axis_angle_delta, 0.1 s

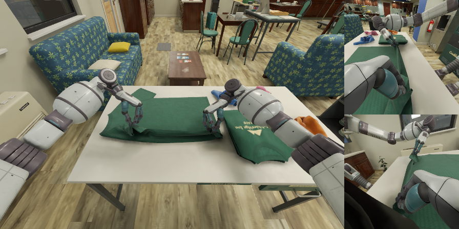R 663 -220 859, -67 1 -74, 2 100 -1, 0, tips 20 48 152, 33 55 152, 6 63 154. L 673 203 903, -57 -1 -82, -12 99 7, 0, tips 19 -45 153, 25 -64 155, 6 -60 153. Base. Head 0 45. Camera 202 0 1435, 71 0 -71, 0 -100 0

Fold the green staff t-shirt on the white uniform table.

right position: 0.9 -0.1 -0.8; rotation: -0.45 0.89 0.00 1.1; thumb: 0.4 2.3 -0.9; index: -0.4 -0.9 -0.5; middle: 0.1 -0.8 -0.4
left position: 1.7 -0.1 -2.2; rotation: 0.00 0.80 -0.60 2.5; thumb: 0.5 -2.5 -1.0; index: 0.3 1.8 -0.8; middle: 0.1 0.6 -0.4
base: 0.0 0.0 0.0
